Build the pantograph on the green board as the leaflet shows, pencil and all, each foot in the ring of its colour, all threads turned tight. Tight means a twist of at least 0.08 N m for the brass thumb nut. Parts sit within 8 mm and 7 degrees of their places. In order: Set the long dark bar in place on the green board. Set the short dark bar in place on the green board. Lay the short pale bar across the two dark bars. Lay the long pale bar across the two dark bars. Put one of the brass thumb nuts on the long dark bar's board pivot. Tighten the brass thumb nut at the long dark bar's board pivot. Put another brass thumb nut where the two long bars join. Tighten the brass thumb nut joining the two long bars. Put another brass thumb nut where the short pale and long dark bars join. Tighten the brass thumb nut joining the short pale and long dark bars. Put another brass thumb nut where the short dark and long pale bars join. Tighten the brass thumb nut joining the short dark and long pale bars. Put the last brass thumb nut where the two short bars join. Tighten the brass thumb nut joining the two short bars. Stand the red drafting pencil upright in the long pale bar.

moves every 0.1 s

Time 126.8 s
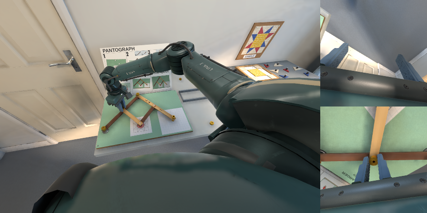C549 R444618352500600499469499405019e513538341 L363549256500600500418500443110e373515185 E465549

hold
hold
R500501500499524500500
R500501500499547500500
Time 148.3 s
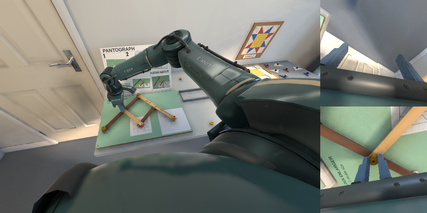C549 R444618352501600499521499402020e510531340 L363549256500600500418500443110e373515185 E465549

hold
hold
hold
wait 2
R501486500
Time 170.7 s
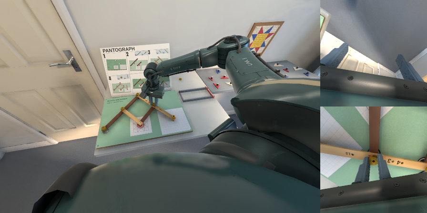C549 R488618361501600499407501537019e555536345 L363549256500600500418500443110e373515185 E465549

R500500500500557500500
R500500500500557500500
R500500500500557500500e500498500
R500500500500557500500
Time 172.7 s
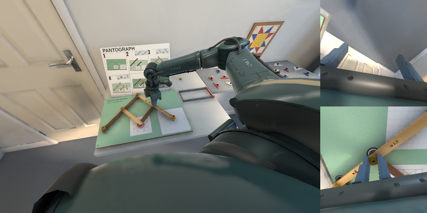C549 R488618361500600499538499408019e556537345 L363548256500600500418500443110e373515185 E465549

hold
R500500500500500500510
hold
hold
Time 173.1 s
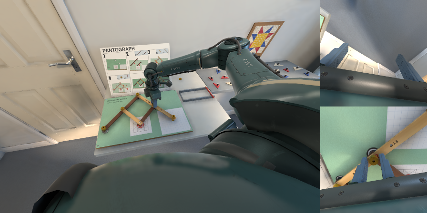C549 R488618361500600499538499407029e556537345 L363548256500600500418500443110e373515185 E465549

hold
R500500500500496500500
R500500500500476500500e500498500
R500500500500454500500
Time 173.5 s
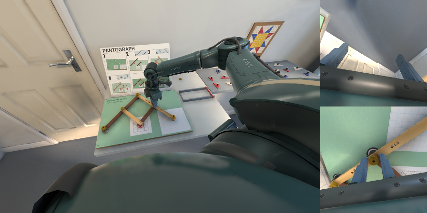C549 R488618361500600499551499414029e556536345 L363548256500600500418500443110e373515185 E465549

R500500500500444500500
R500500500500442500500e500499500
R500500500500442500500
R500500500500442500500
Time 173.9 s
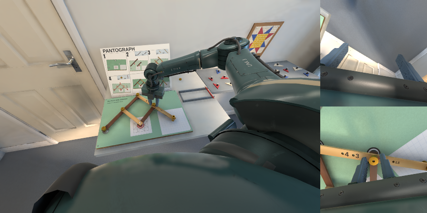C549 R488618361500600499598500482029e555537345 L363549256500600500418500443110e373516185 E465549

R500500500500442500500e500499500
R500500500500442500500
R500500500500442500500
R500500500500441500500e498497501
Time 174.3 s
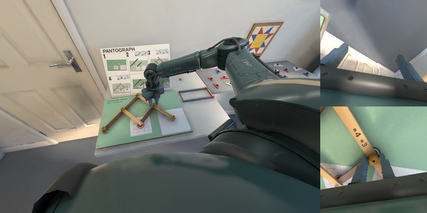C549 R488619361500600499577500564029e555537345 L363549256500600500418500443110e373516185 E465549

R500500500500441500500
R500499500500442500500
R500499500500442500500
R500501500500442500500
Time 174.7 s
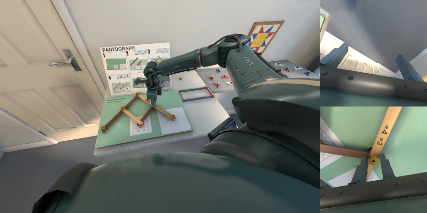C549 R488617361501600499500501600029e555535345 L363547256500600500418500443110e373515186 E465549

R500501500500442500500e500497500
R500500500499442500500
R499500500499442500500
R500501500500446500500
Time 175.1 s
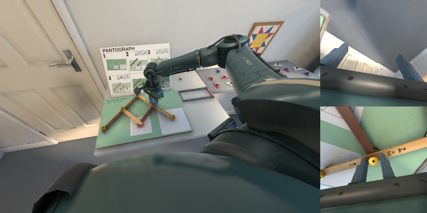C549 R488618361501600499423501564029e555535345 L363548256500600500418500443110e373515185 E465549

R500500500500466500500
R500499500500488500500
hold
hold
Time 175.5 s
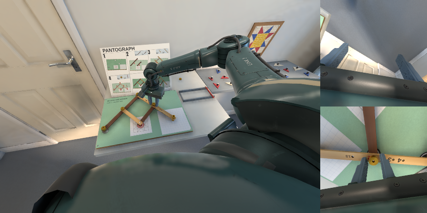C549 R488618361501600499407501538029e555535345 L363548256500600500418500443110e373515185 E465549

R500500500500501500472
hold
hold
hold
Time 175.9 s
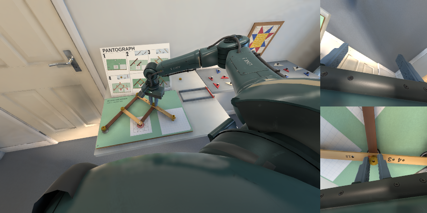C549 R488618361501600499408501538019e555535345 L363548256500600500418500443110e373515185 E465549

R500500500500504500500
R500500500500523500500
R500500500500544500500e500499500
R500500500500554500500
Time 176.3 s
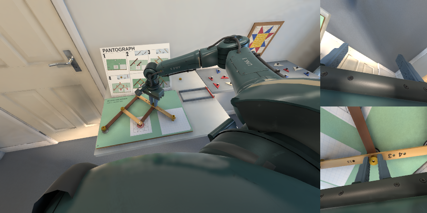C549 R488618361501600499426501567019e555535345 L363548256500600500418500443110e373515185 E465549

R500500500500555500500
R500500500500555500500e501498500
R500500500500556500500
R500500500500556500500
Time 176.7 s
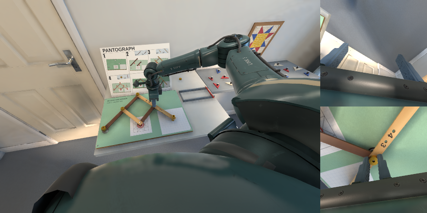C549 R488618361500600499500501600019e555535345 L363548256500600500418500443110e373515185 E465549

R500500500500556500500
R500500500500556500500
R500500500500556499500e500498500
R500500500500556499500
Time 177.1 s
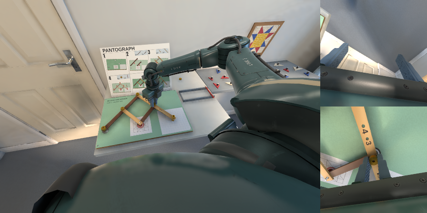C549 R488618361500600499574501567019e555535345 L363548256500600500418500443110e373515185 E465549

R500500500500556500500
R500500500500556500500
R501500500500556500500e500500500
R500500500500556500500
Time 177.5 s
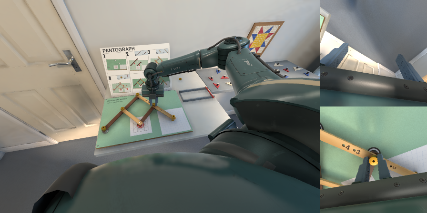C549 R488618361500600499599500489019e555536345 L363549256500600500418500443110e373515185 E465549

R500500500500556500500
R500500500500556500500
R500500500500555500500e500499500
R500500500500556500500
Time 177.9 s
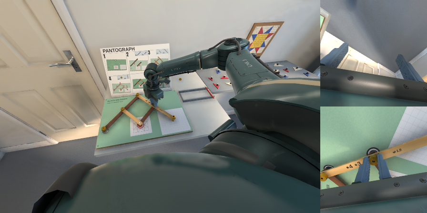C549 R488619361500600499559499419019e556537345 L363549256500600500418500443110e373516185 E465549

R500500500500552500500
R500500500499534500500
hold
R500500501500503500500
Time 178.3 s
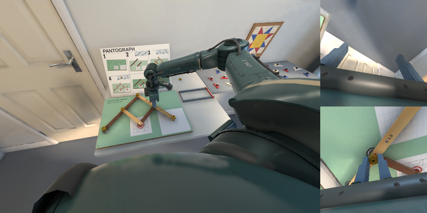C549 R488619361500600499513499401020e556537345 L363549256500600500418500443110e373516185 E465549

hold
R500500500500501500512
hold
hold
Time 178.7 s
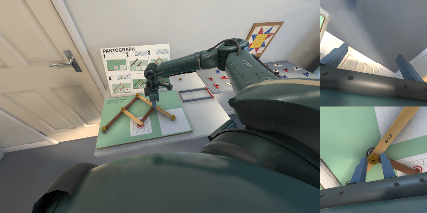C549 R488619361500600499512499401032e556537344 L363549256500600500418500443110e373516185 E465549

hold
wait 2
R500490500
R500478499
R501471493e507485499 Le500501500
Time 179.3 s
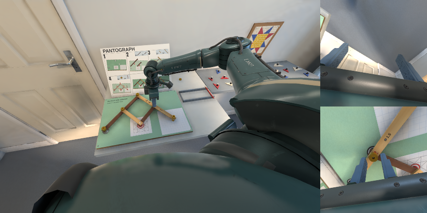C549 R488614361500600499512499401032e557536344 L363549256500600500418500443110e373516185 E465549

R503472485
R504482481
R504494481
R503500488
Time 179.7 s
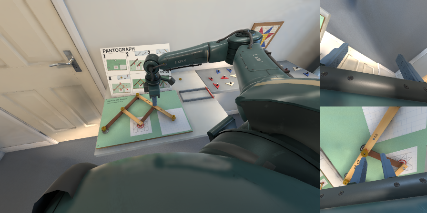C549 R489606353500600499512499401032e560531344 L363549256500600500418500443110e373516185 E465549

hold
hold
hold
B502498500
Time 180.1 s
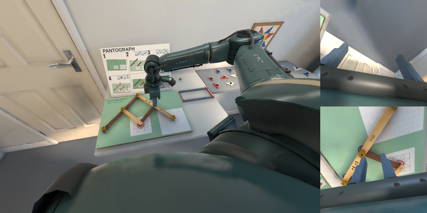C549 R489606352500600499512499401032e561531343 L363549256500600500418500443110e373516185 E465549

B508492500
B517484500
B526477500
B532472500
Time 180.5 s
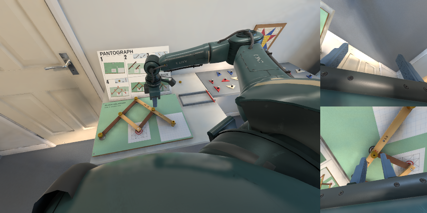C549 R489606352500600499512499401032e561531341 L363549256500600500418500443110e372516183 E465549

B534470500
B533471500
R500500499 B529474500
B523479500
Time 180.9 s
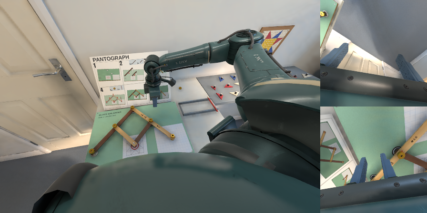C549 R489606352500600498512498401032e561531341 L363549256500600500418500443110e373516183 E465549

B514487500
hold
hold
hold
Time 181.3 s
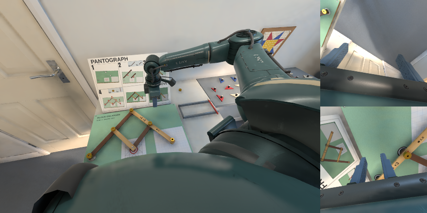C549 R489606352500600499512499401032e561532344 L363549256500600500418500443110e373516186 E465549

hold
hold
hold
hold
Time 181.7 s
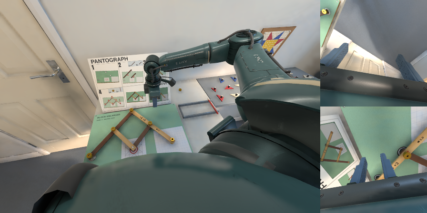C549 R489606352500600499512499401032e561532343 L363549256500600500418500443110e373516185 E465549

R514500506500496500504
R531500514500491500500
R547500521500487500500
R556500526500484500500
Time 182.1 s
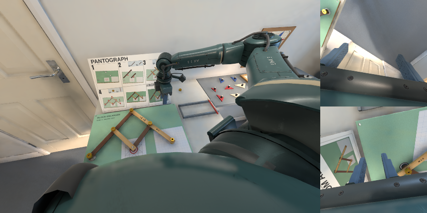C549 R504606359500600499527499404036e571532340 L363549256500600500418500443110e373516185 E465549

R557501531500482500500
R554502537500481500500
R545504546500481500500
R535506555500480499500e496500503
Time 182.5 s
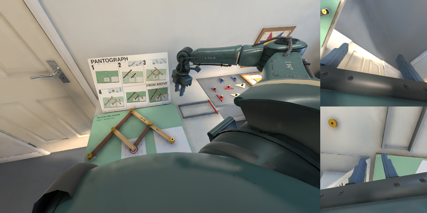C549 R526607377500600498552499415036e584533333 L363549256500600500418500443110e373516185 E465549

R522507562501480499500e478500514
R513508563501482500500e466503519
R507511554501485500500
R504515542501488500500
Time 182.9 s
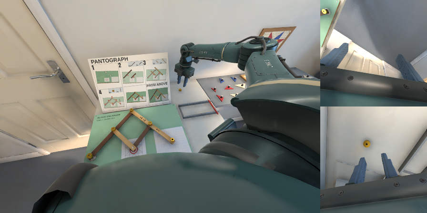C549 R533612401500600498572499430036e572535339 L363549256500600500418500443110e373516185 E465549

R501521524
R499523509
R498516502501499500500
hold
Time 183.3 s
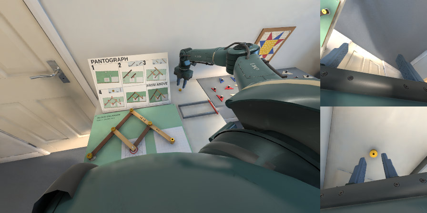C549 R533619405500600499574499433036e564540342 L363549256500600500418500443110e373516185 E465549

hold
hold
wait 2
R499500500
hold
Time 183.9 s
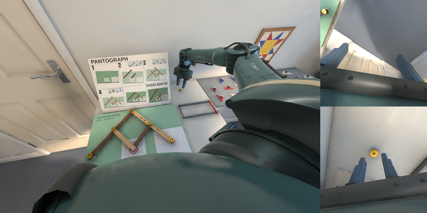C549 R533619405500600499574500433036e564540342 L363549256500600500418500443110e373516185 E465549

hold
hold
R500510499
R501520499
R501523500
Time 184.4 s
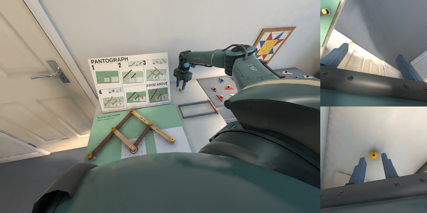C549 R533624405500600499575499433036e563542342 L363549256500600500418500443110e373516185 E465549

R500519500
R500511500
hold
hold
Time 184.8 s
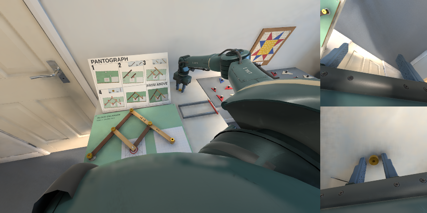C549 R533629405500600499574500433036e561545342 L363549256500600500418500443110e373516185 E465549

R500499500500500499464
hold
hold
hold
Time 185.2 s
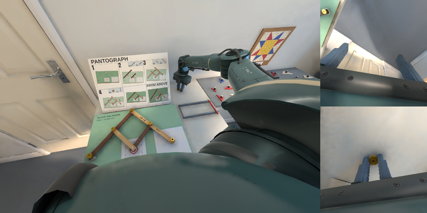C549 R533629405501600499574499433020e561544343 L363549256500600500418500443110e373516185 E465549

hold
hold
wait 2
R499485500
R499469499
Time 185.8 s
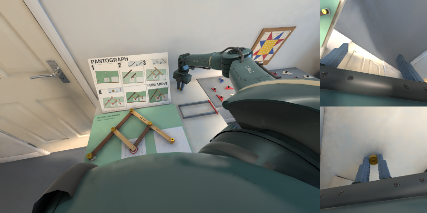C549 R533626405501600499574499433019e562543342 L363549256500600500418500443110e373516185 E465549

R500458497500497500500
R501457493499491500500
R501469482499477500500
R502486471500464500500
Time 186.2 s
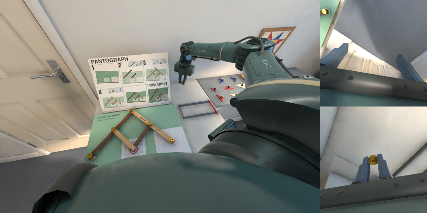C549 R533609400501600499589499454019e570536340 L363549256500600500418500443110e373516185 E465549

R504496462499454500500
R504498459499449500500e532495483
R504498458499448501500e530496482
R503499458499448500500e527498482
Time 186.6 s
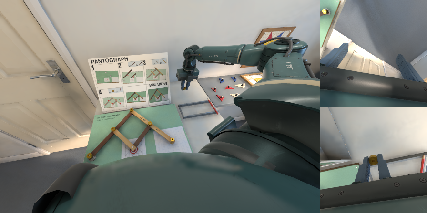C549 R535608382500600500596500527019e584533333 L363549256500600500418500443110e373516185 E465549

R503499457499447500500
R501499458499447500500
R496499461499447500500
R490499464499448500500
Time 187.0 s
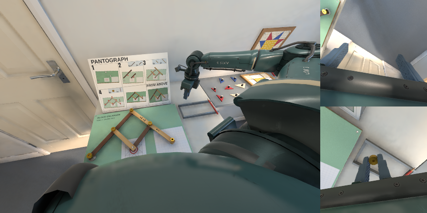C549 R534607367501600500556500583019e593534325 L363549256500600500418500443110e373516185 E465549

R482500466499448500500
R476500469499448500500
R471500470499447500500
R469500471500447500500e485497513 Le500501500
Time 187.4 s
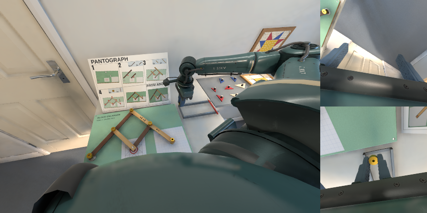C549 R523607351501600499470501595019e592534327 L363549256500600500418500443110e373516185 E465549

R469500471500447501500e483496515
R469499471499448500500e479497516
R469500471499448500500e475498517
R469500472499447500500e472498518
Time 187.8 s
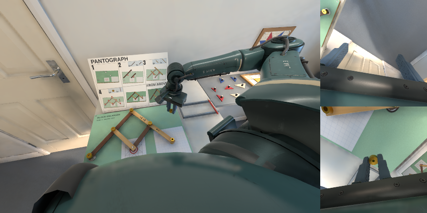C549 R509607338501600499411501545019e582533334 L363549256500600500418500443110e373516185 E465549

R469500472500448501500e470499517
R469500471500448501500e467498516
R469500471499448500500
R469500471500447500500
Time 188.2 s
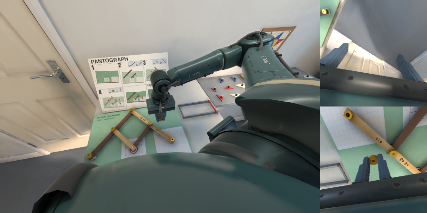C549 R497607327501600499402501478019e568532341 L363549256500600500418500443110e373516185 E465549

R469500471500447500500
R469500472499448500500e455497510
R468500472499448500500e454495508
R469499471500448501500e454498504
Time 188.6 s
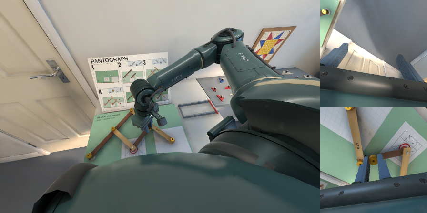C549 R482607313501600499456500410019e548531346 L363549256500600500418500443110e373516185 E465549

R469499471500447501500e453497501
R470500472500448500500
R472500474500453500500
R476501478499460500500
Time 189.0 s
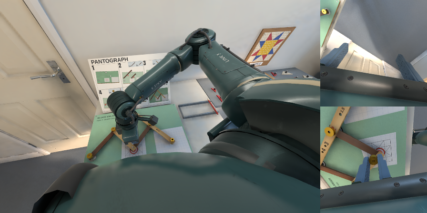C549 R469608301501600499528499404019e528531345 L363550256500600500418500443110e373516185 E465549

R483506485499471500500
R491510491500483501500
R496507496500493501500
R499502499500498500500
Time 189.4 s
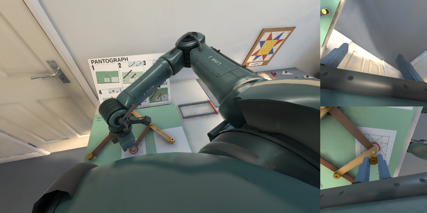C549 R465610298501600499549499413019e520533344 L363549256500600500418500443110e373516185 E465549

hold
hold
R501504500
R501509501
R501511500
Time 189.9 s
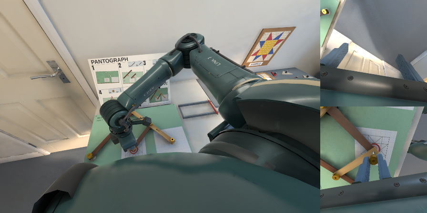C549 R465612298501600499549499413019e520534344 L363549256500600500418500443110e373516185 E465549

R500510500
R500508500
R500506500
hold
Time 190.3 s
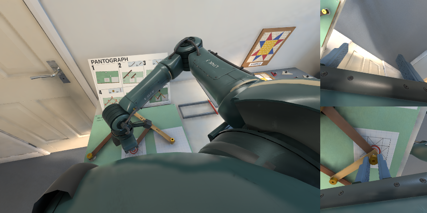C549 R466616298501600499549499413019e520536343 L363549256500600500418500443110e373516185 E465549

hold
hold
R500502500
R500504500
R500506500
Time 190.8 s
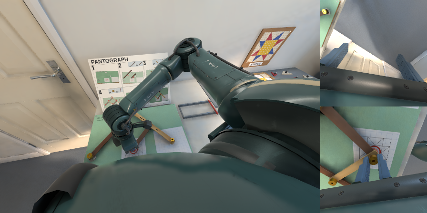C549 R466617298501600499549499413019e520537343 L363549256500600500418500443110e373516185 E465549

R501505500
R501503500
hold
hold
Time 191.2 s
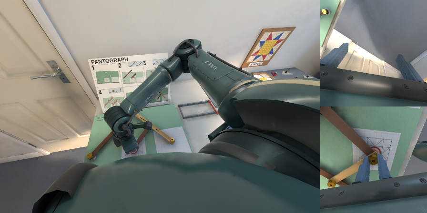C549 R466618298501600499549499413019e520538343 L363549256500600500418500443110e373516185 E465549

R500501501500523500500
R500501501500547500500
R500501501500556500500
R500501501500556500500
